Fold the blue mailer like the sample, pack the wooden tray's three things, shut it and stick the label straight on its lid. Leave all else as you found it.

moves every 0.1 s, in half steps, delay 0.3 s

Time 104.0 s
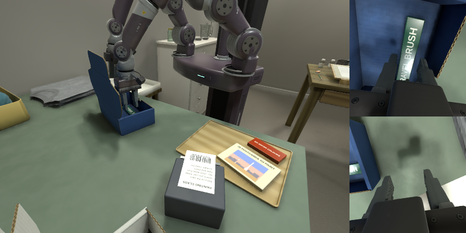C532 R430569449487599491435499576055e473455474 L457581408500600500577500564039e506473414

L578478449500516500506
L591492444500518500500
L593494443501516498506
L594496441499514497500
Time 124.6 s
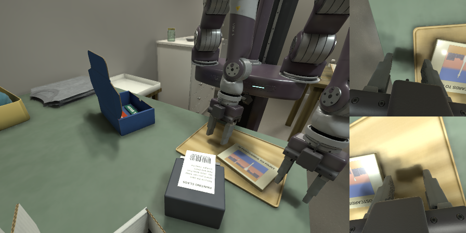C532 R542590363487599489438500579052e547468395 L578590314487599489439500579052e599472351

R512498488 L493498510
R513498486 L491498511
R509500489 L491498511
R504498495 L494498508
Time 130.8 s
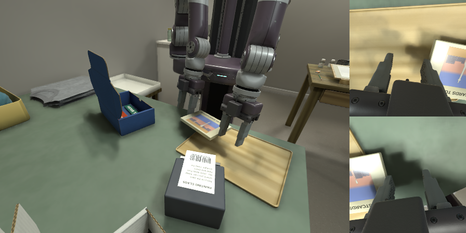C532 R514577395486598490438499578051e518457436 L548577350487598487437502578051e572460394

R418492527 L411494541
R415496528498498499500 L409496542
R417494529 L411496543
R416494530 L411496543
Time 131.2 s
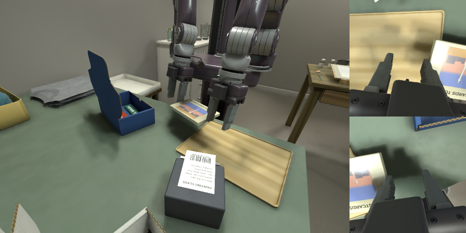C532 R503571401486599489437500578051e512453441 L537571356488598488436502577051e568458399

R414496530 L409498542
R414496530 L406498543
R414496530 L409496542
R414496530499500502500 L409496542
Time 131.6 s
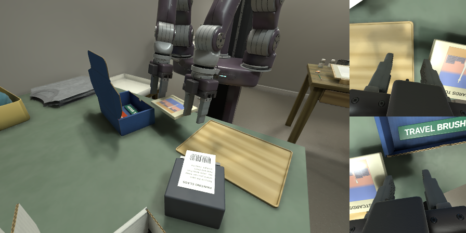C532 R485570408487599490436500577051e501452445 L519570364488599488436502577051e558460403

R416496530 L409496542
R416496530 L407496542
R417496529 L409496542
R417496529 L410496541
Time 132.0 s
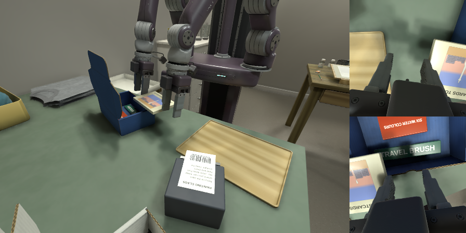C532 R464570416487599490436500577051e488452450 L498570372489599488436502577050e546466407

R423494529 L414496540502500505500
R442496522 L432496533
R461496513 L452496524
R482496505 L473494516
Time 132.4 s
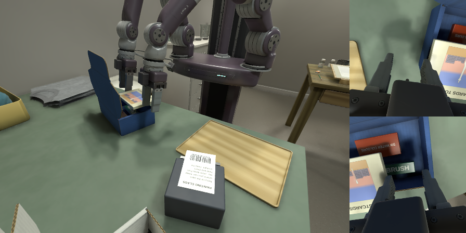C532 R446570423487599489436500577051e479453454 L480570379489599488436502577050e536473411

hold
hold
hold
hold
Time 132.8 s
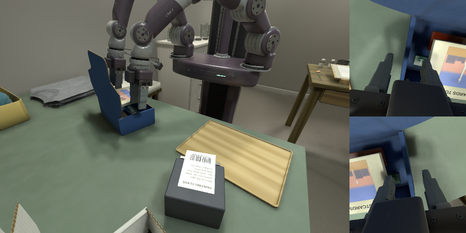C532 R438570426487599489436500577050e476454456 L472570383489599488436502577050e533476412

R504512491 L493512501
R501530487 L490530498
R498554484 L488554497
R498568486 L486566496
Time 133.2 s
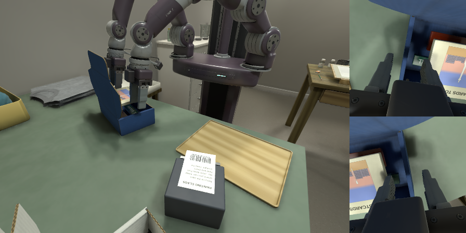C532 R438570427486598489436499577050e476454456 L472570383488599488436501577050e533476412

R500568489 L489568500
R503556493 L492556503
R507536494 L497534507
R509518495 L497516507
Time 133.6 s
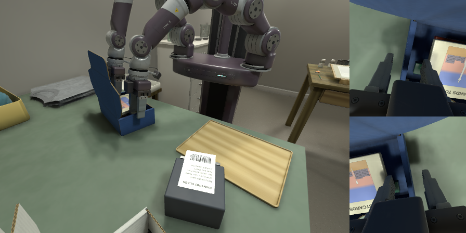C532 R436581425486599490436499577050e469461450 L470581381488599489436501577050e529483410

hold
R507498494 L498498504
R502498501 L503498499
R498496505 L507494494
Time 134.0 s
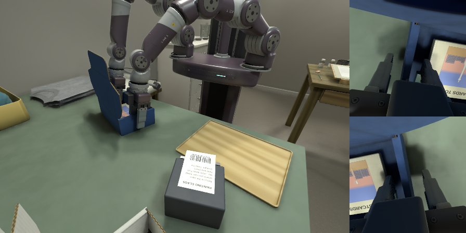C532 R436590424486598489436500577050e465468447 L470590381488599488436501577050e527489409

R499482506 L510480498
R506464507 L510460502
R511440509 L515434507
R514422513500500500504 L523416508500500500504
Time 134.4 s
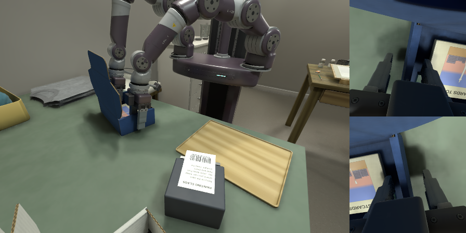C532 R435589425487598489436500577052e465467448 L470589380487599489436500577052e528488408

R519416522 L539416502
R524424529 L553428495
R524444529 L550450492
R518464523 L541468492
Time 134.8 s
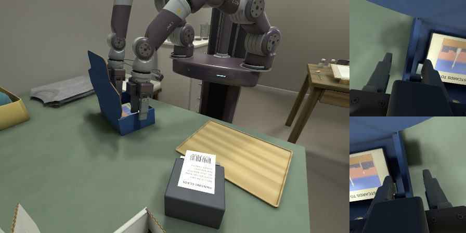C532 R437579427487598489436500577054e471460452 L473578381486598489436500577056e532479410

R510482513 L525486494
hold
hold
R504498502
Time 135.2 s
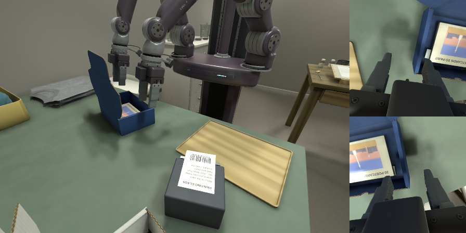C532 R441566432487598488436500577056e480450461 L483566379486598489436500577056e541468411

hold
hold
R504498500 L504498502
R504498500 L504496500
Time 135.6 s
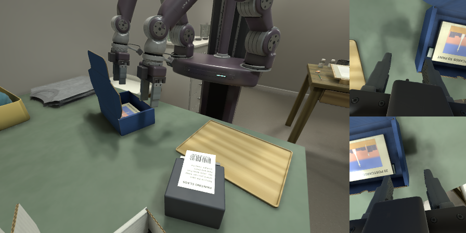C532 R441566432487598489436500577056e480450461 L483566379487598489436500577056e541468411

hold
L504498500
hold
hold
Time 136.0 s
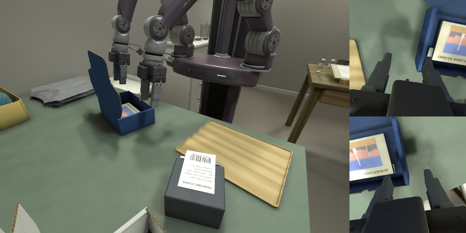C532 R442566432487599489436500577056e480450461 L483566379487598489436500577056e541468411

B500500497
B498498485
R504496502 B496496468
B493494452
B492493441
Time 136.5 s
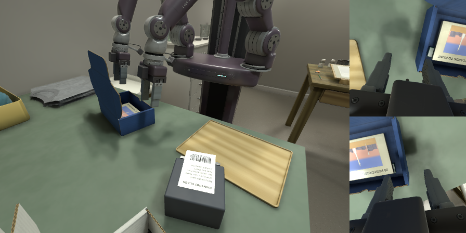C532 R442566433487599489437500577056e480450461 L483566379487598489436500577056e541468411

B491493435
B491493433
B492493438
B493494448
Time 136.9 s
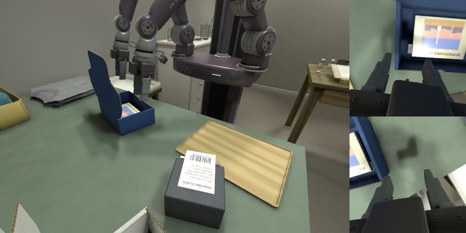C532 R437565452486599491447500585056e479450475 L471566393485598491447500585056e533467417

B495496463
B498498480
hold
hold
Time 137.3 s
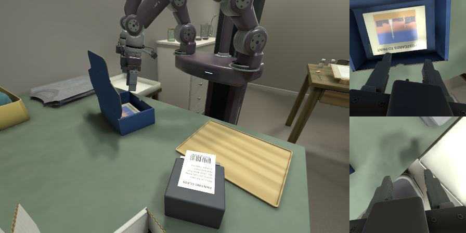C532 R434566481484599493464501593056e480450497 L456566417484599494464500593056e521468429

hold
hold
R503496499 L504496500
R502494481498496504500 L515496485499498502500
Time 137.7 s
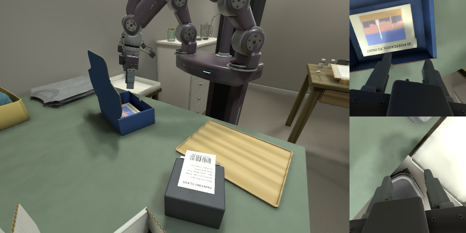C532 R434566484484599494466500594056e480450498 L455566419484599494466500594056e521468430

R501490459497490507500 L530494467500496504500
R500484432494482513500 L548490442499492508500
R498476407492478518500 L564488426497490512500
R498474396491476520500 L572486418496488514500
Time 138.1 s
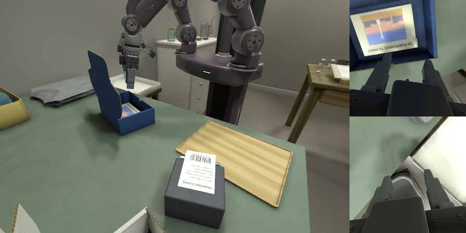C532 R434565482483598493465501594056e481450497 L456565419483598494466500594056e522467429

R497474394489478519500 L573484415495486511500
R492474406487482520500 L573484415493484510500
R486472424484488521500 L572484414493484510500
R479474453485496524500 L570486417493484510500
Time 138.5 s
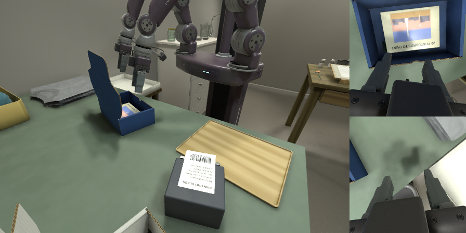C532 R433562465474595486452500588056e484449491 L468563404476597491459498591056e531460423

R472476485486504527500 L566486422491484509500
R466476502488508527500 L560484426489484510500
R463474505489508526500 L550482428485484513500
R471478500491500520500 L537480433482484516500
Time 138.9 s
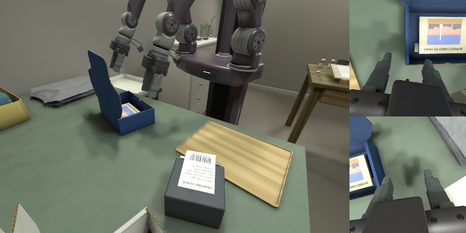C532 R430557450461589474444500583056e487449487 L483560386469594484450498586056e543455417

R485486493495488511500 L517476442478486519500
R495492487498478504500e495502502 L506474452478488521500e553544533
R503494484500470500500e487498505 L501474459477492518500e555556538
R507496484501466498500 L493476471483502514500
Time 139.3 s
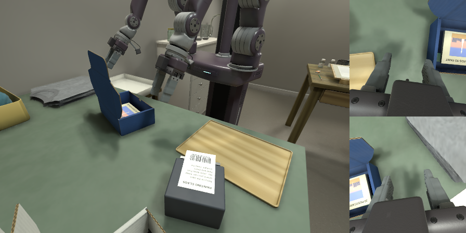C532 R422552450446578469447497585056e487449488 L493557371463588472440501580056e550453415

R506496481501464498500 L484482486491516509500
R507498479502464496500 L478492499497528503500
R507496479501464498500 L476494509500536500500
R509496480499464497500 L477496512503538499500
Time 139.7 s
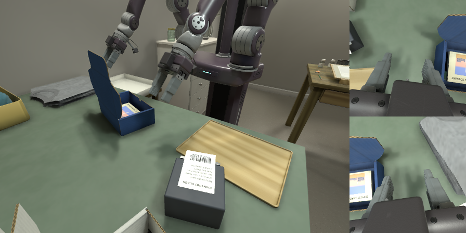C532 R422551446454578457429497571056e484449490 L492552363452577459438503578056e558459418

R511496481498464499500 L478496514504538500500
R510494483496466498500 L476494514504538502500
R510496483496466498500 L476492514501538503500
R508496482496466500500 L476494514500536504500
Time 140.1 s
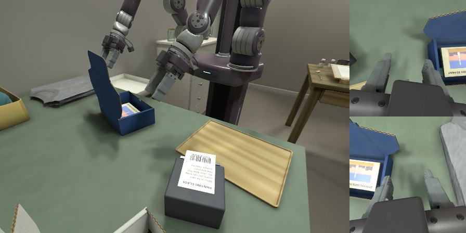C532 R424550441468578446413499550056e480450491 L487551364443578473460503592056e552452410

R506496481496466500500 L476494514502536505500
R502496481496466500500 L478494510502536505500
R493502481496466500500 L478498499501538503500
R484508482497466501500 L476506489499538502500
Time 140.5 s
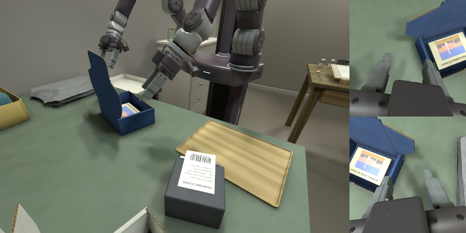C532 R425550437483577438404500527056e476453491 L482550367436577491487500599056e549453404

R476514480500466500500 L474512480500536500500
R471514481500466500500 L475514473500536500500
R469514482500468500500 L476516471502536501500
R474512484498472499500 L479514473501532503500
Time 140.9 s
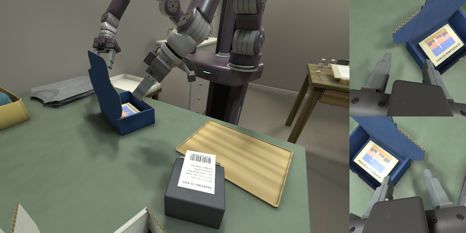C532 R423551433498575434400501504056e470457489 L477551367435576508511500599056e546456399

R482510487497478501500 L485510480501524503500
R490504493497486501500 L492504490501514503500
R496500498
hold
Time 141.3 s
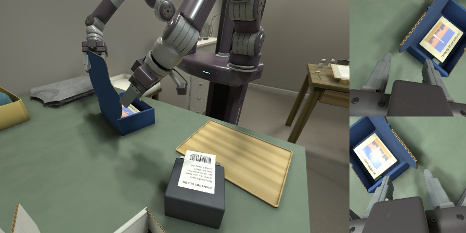C532 R416555429516575436402502478056e459470486 L471555360440575526539499592056e540469387

L502498501499500502500
hold
hold
hold
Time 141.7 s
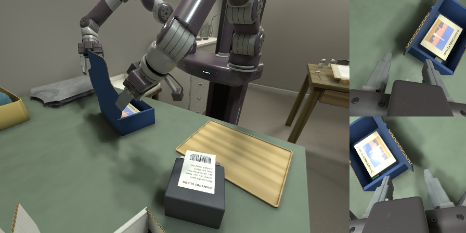C532 R415555428518575436403501474056e458471486 L470555360440575529542498591056e540470386

hold
R501498503 L501498503
hold
hold
hold
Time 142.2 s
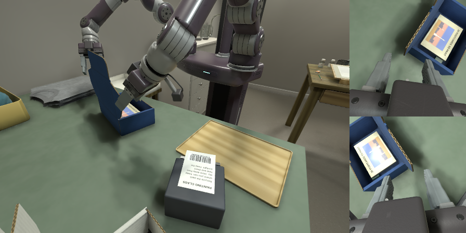C532 R415555428518575436403501475056e458471486 L470555360440574529543499590056e540470386

R508518486496500505500 L488518512496500505500
R517536472492500507474 L477534522492500507474
R516538470495500506500 L475536522
R510526478498500504460 L481526513497500503460
R510512492499500502470 L492514512499500502470
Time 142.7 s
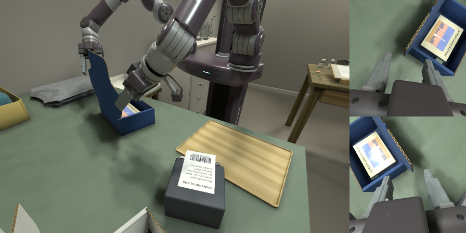C532 R416556427517574435403500475056e458472485 L469557361439574528543500590056e539470387

R517504501 L506506516
R517502506 L511504516501498498500
R518502504500502500500 L509504519501494498500
R521502503497514501500 L506504520501482503500
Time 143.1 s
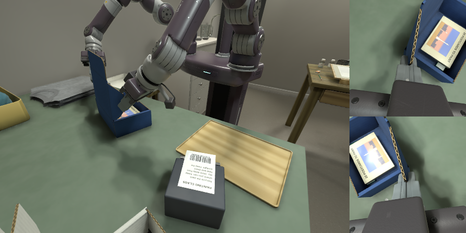C532 R418563422515573433403496475003e457474482 L465562364437573526543504590002e536473387

R526504501495528502500 L507506523500472504500
R529504500493532501500 L509506524499468506500
R528504497493532501500 L509506524499468506500
R528504495491532500500 L508506521499468506500
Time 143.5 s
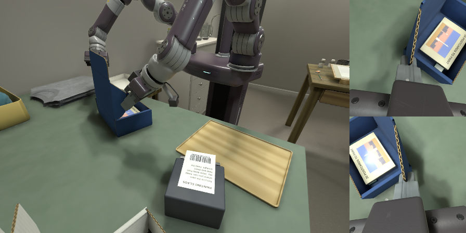C532 R421563424507572431402494483002e461469483 L467563366433572518532506595002e538468391

R529504493491534500500 L508506521501468507500
R530502492491534500500 L509506519501468507500
R531504490489532500500 L507506519500468509500
R530504487488532501500 L506506516502468510500
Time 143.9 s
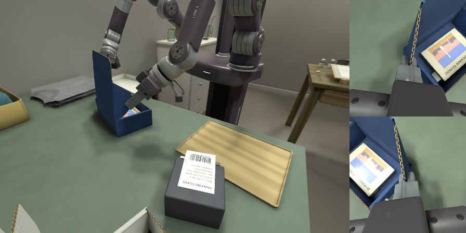C532 R425564424486568428401491511002e466464482 L469563369426568498506509599002e538465398

R528502486488532501500e511502481 L504506515501466512500e494512532
R526502485489532500500e522504461 L503506512501466512500
R525502483487532499500 L503504512501468512500
R525502483487534499500 L503504512501468512500
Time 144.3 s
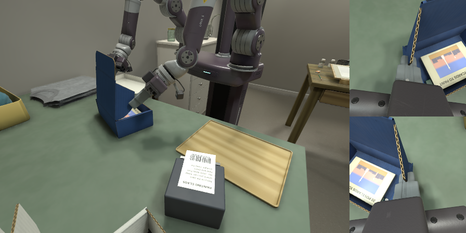C532 R430565422465562430408491538002e471464476 L470565372425563478479509597002e537466405

R525502483485534500500 L501504512501468513500
R524502485485532500500 L502504510502468514500
R523502484485532500500 L500504509502468514500
R521500483486534498500 L499504508502466514500
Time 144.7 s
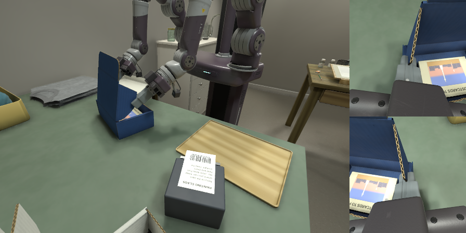C532 R435566420447557437421494561002e478466466 L471566374429557459453506588002e534468412

R520502485483532499500 L499504506502468514500
R517508490478518510500 L505510504493480521500
R516514498475506522500 L512518503481494527500
R512518503475498526500 L512520503477502527500
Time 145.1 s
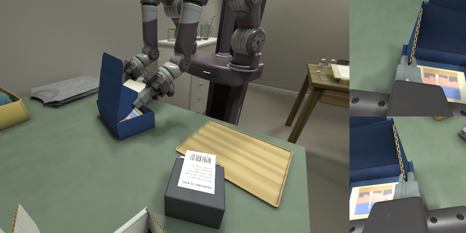C532 R438567417433552447437500578002e484468458 L471567375435552444435500576002e529471417

R511516505480494526500 L513518501479504523500
R506510507489490519500 L512512499481510513500
R503504508498486514500 L511506496486514502500
R501500507499488508500 L508502497491510500500
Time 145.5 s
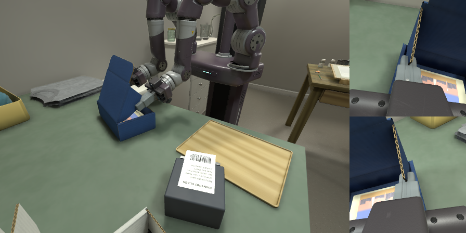C532 R441570416424535446443504582002e486481448 L472570376432535435430496571002e523481418

hold
hold
R502496501498500499500
hold
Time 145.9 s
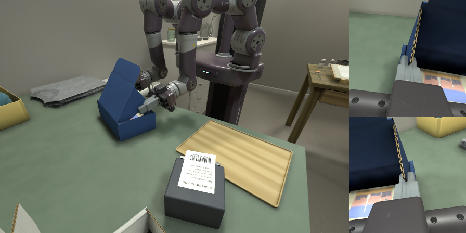C532 R442572417425524438436499577002e482489447 L474572376425524438436500577002e522489414

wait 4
R500496500
hold
hold
hold
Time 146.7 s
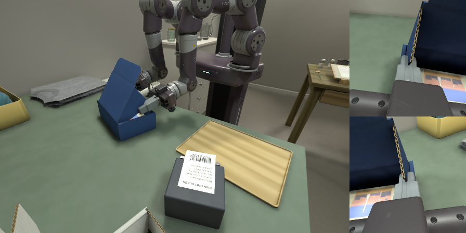C532 R441572417425524438436499577002e482489447 L474572376425524438436500577002e522489414

R502496501498500499524
hold
hold
hold
hold
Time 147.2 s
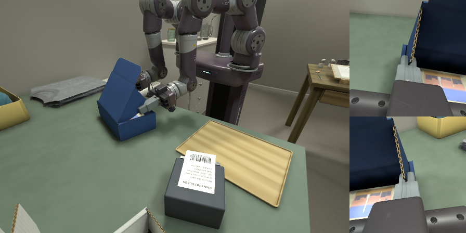C532 R441572417425524438436499577004e482489447 L474572376425524438436500577002e522489414

hold
R509496509
R521492521
R530484531504498502504
R533476539510496502500
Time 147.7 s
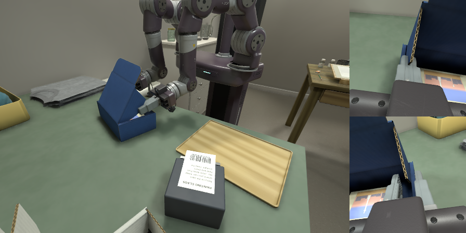C532 R441571417425524438436500577026e482489447 L474572376426524438436500577002e522489414

R524470539519492502503
R507466534527488503500
R495464531533486504503
R491464529533486504500e498422567
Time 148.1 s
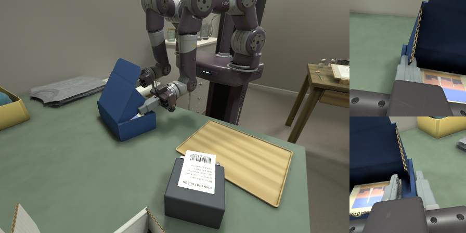C532 R448568424427527438434496575033e484483449 L474572376426524438436500577002e522489414

R492464527531484503503e508424576
R494464528530484502500
R495462526530484502504
R495462520530482502500
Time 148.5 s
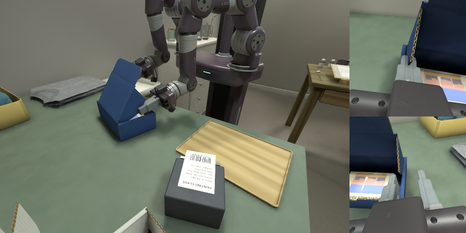C532 R447562429432538438428480567036e483471459 L474572376426525438436500577002e523489414

R497462512530480502503
R500460500529480504500
R504460491530480507503
R505458485530478507500
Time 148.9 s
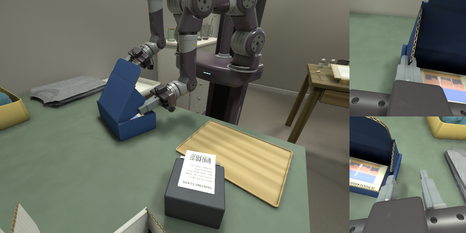C532 R446553434440552440420464548046e489453478 L474572376426524438436500577002e523489414

R505458485529478504503
R505458485529478504500
R507460485529478504504
R507460484526476505500
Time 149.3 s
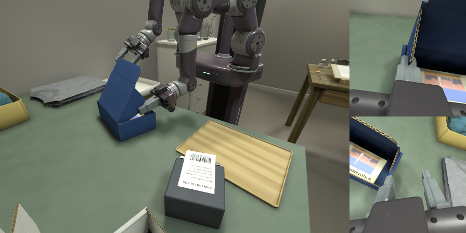C532 R446546433446561442416454529049e496447485 L474572376426524438436500577002e523489414

R507460484524474504503
R503460488526476505500
R504462486525476503500
R510464478523474502500
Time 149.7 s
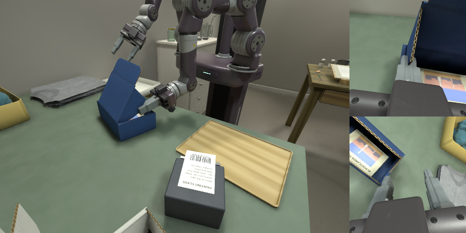C532 R447536428454572448415447501059e505442493 L474572376426524438436500577002e523489414

R514470465522472499503
R516478444522472495500
R519488423523472493500
R521496409521472492500
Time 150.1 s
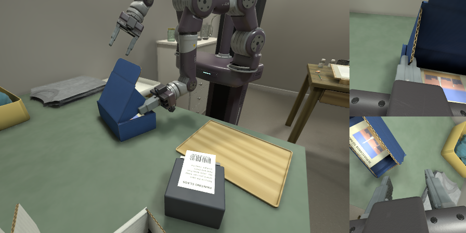C532 R448529424462580454419448475062e506442493 L474572376426524438436500577002e523489414

R521504409519476491500
R520514417517478492500
R514522434511484494503
R507530459506490496500
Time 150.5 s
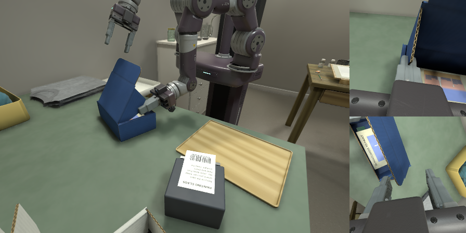C532 R451527410474588461423457454062e502445484 L474572376426525438436500577002e523489414

R501528483
R499516497
hold
hold
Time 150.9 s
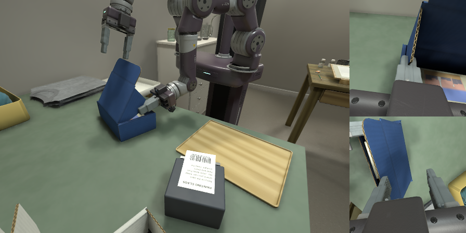C532 R453531396483593468427466440065e496452471 L474572376426525438436500577002e523489414

hold
hold
hold
R519516515
